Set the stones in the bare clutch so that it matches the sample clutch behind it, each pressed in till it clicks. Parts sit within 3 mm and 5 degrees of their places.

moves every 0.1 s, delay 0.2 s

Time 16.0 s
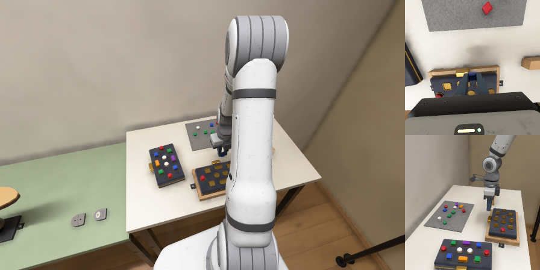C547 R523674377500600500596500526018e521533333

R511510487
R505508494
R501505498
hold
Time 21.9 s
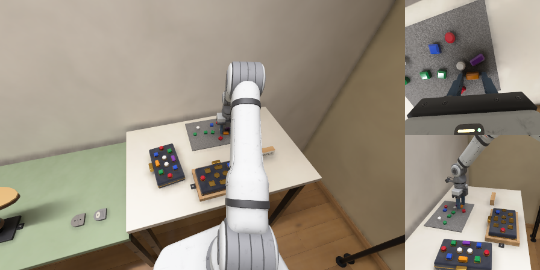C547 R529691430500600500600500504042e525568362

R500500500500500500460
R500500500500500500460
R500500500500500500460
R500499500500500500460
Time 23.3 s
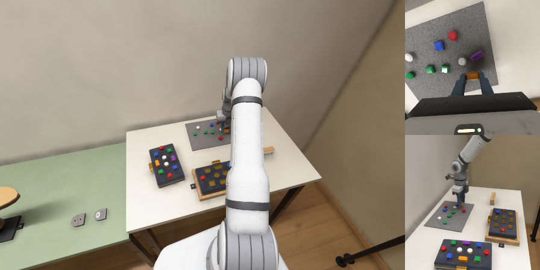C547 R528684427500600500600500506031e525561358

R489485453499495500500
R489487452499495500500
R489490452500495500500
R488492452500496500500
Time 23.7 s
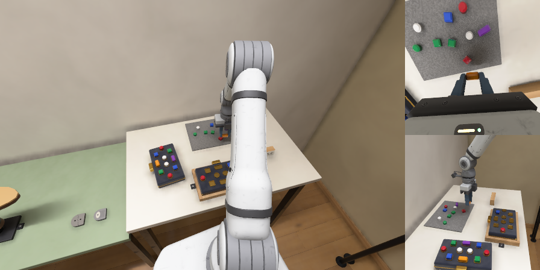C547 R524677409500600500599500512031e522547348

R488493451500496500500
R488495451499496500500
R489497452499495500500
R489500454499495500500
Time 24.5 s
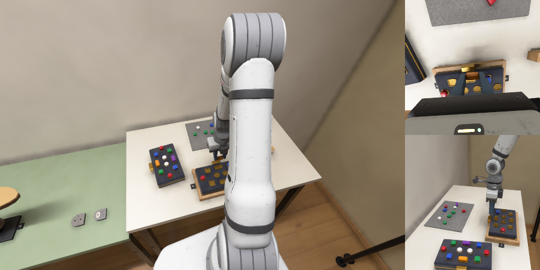C547 R515675373501600500597499524031e517532331

R499508494
R500505498500499500500
hold
R500500500
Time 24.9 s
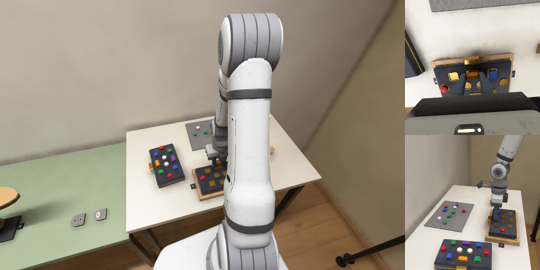C547 R515678369501600500597499525031e516533332

hold
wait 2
R500502500
R501505500500499501500
R501506500
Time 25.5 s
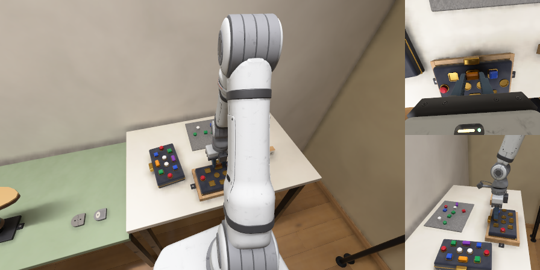C547 R515678369501600500597499525031e516533333

R501506499
R500506499
R499507500
R500507500
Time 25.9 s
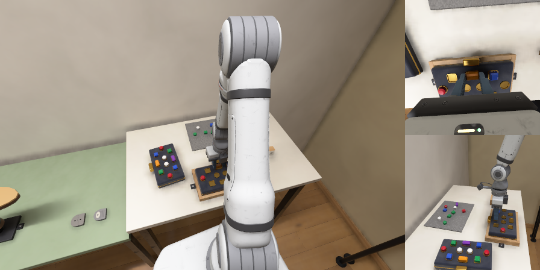C547 R515681369500600500596500526031e517535335

R500508500
R500508500
hold
R500504500
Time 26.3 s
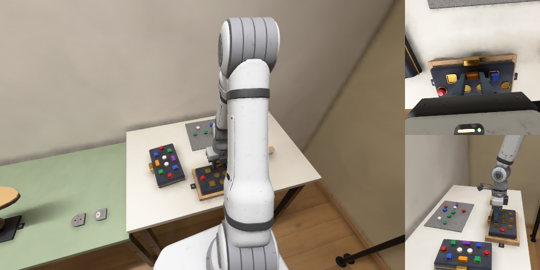C547 R515681369500600500596500526031e517535336

R500501500
R500499500
R500498500
hold
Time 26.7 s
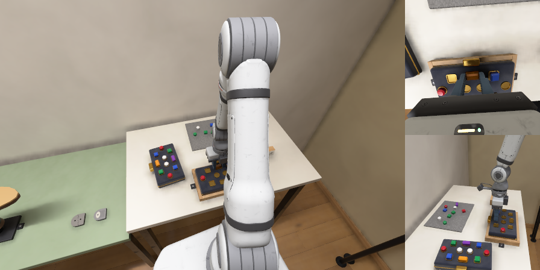C547 R515681369500600500596500526031e517535335

hold
R500498500500500500510
R500498500499500500508
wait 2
R500497500
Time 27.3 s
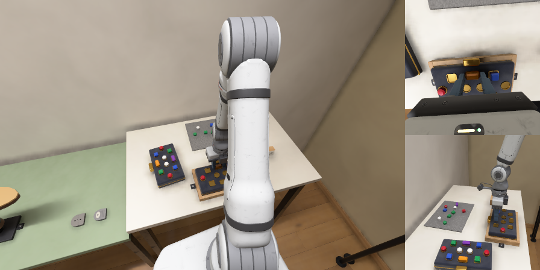C547 R515681369500600500596500526041e517535335

R500492499
R498488505500500500491
R494489516
R490492530
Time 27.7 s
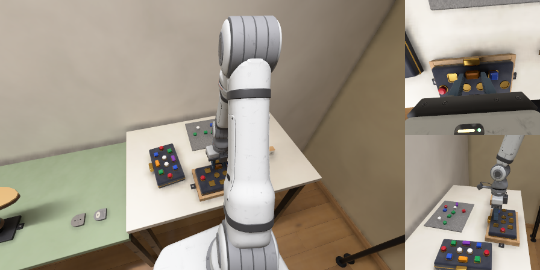C547 R515679369500600499596500526035e517533333

R486496541
R484499547
R483501550
R484503550
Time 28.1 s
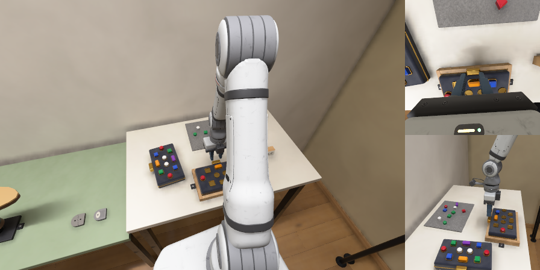C547 R510676382500600499596500526030e514537337

R484504549
R483504549501501500500
R483505549
R483506549
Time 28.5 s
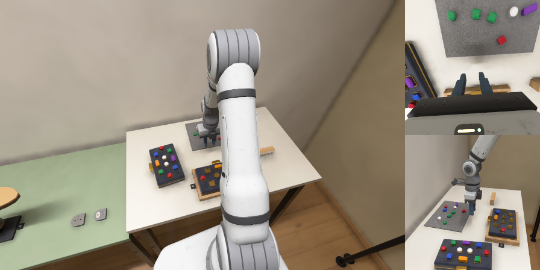C547 R504677402500600499597500526030e510546346

R484507549
R484507548
R485509546
R486509541
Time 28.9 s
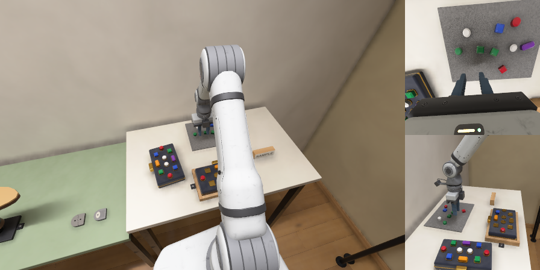C547 R497680422500600499597500526030e507559356

R488510534
R492509524
R495508514
R498505507
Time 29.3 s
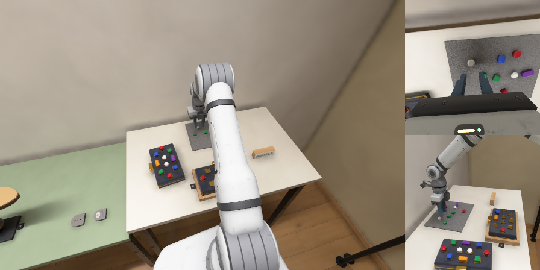C547 R491684439500600499597500525030e504572363

hold
R500500501
hold
hold
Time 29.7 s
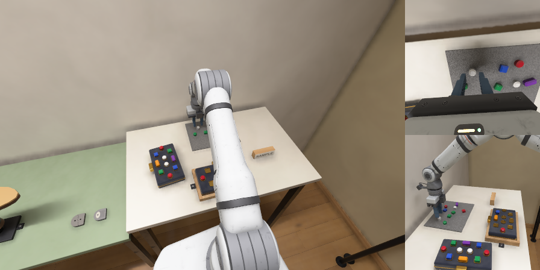C547 R490686441500600500597500526030e504575364

hold
R500508500
R500515500
R500516500
R500510500
R500504500
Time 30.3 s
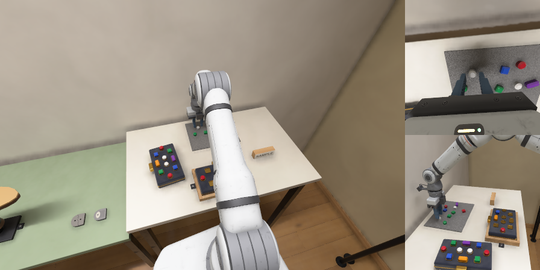C547 R490690441500600500597500526030e504578366

hold
hold
R500500500500499500470
hold
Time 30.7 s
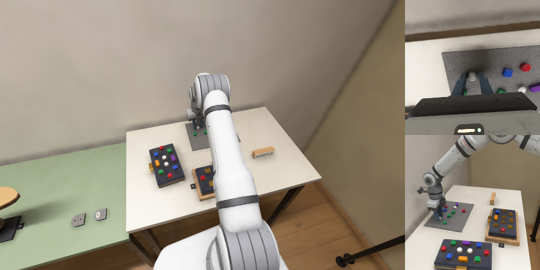C547 R490691441500600500597500526030e504578366

R500500499500500500500
hold
hold
hold
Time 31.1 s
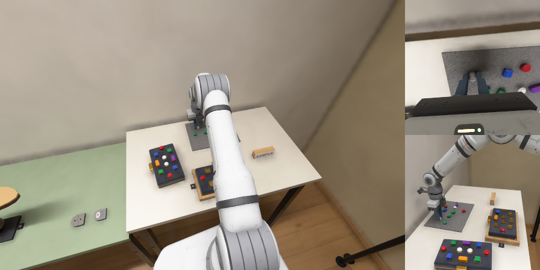C547 R490692441500600500597500526019e504578366

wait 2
R500491500
R501481499
R503476490
R506477478
R510480464
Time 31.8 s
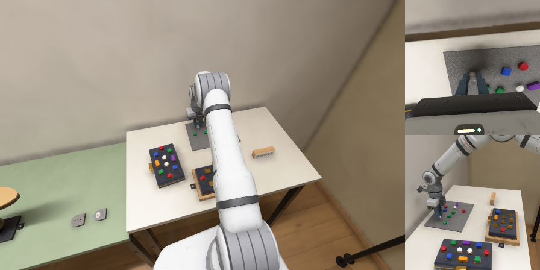C547 R491687441500600500597500526018e504573364

R513482453
R514485446
R514488444
R515491444
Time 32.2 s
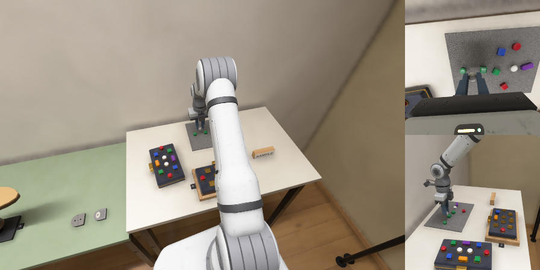C547 R495678422500600501597500526018e507556354

R515493444
R515494444
R515495444
R515496444
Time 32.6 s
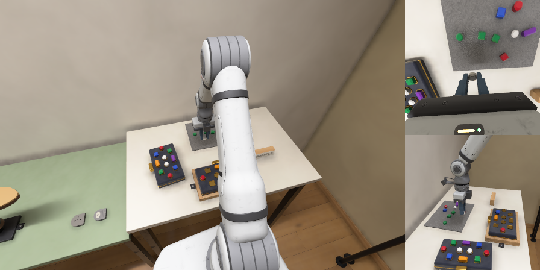C547 R501675402500600500597500526018e510542342

R515498444
R515500445
R514502448
R513505454
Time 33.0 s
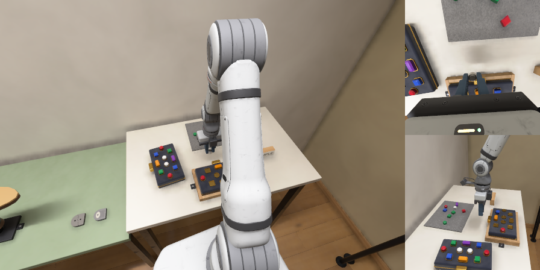C547 R507674379500600500597500526018e513533332

R510507462
R507508473
R505508483
R503507492
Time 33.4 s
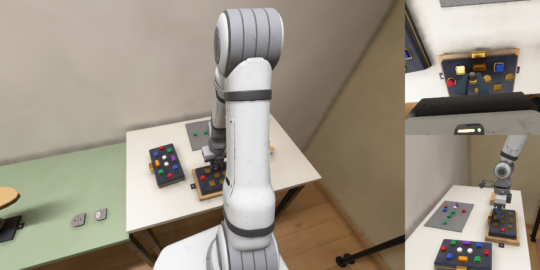C547 R512676362500600500597500526018e515530328

R501505497
hold
hold
hold
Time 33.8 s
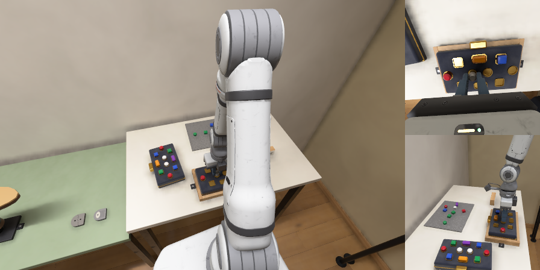C547 R513679358500600500597500526018e515531329

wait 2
R500502501
R500504501
R500505501
R499505501
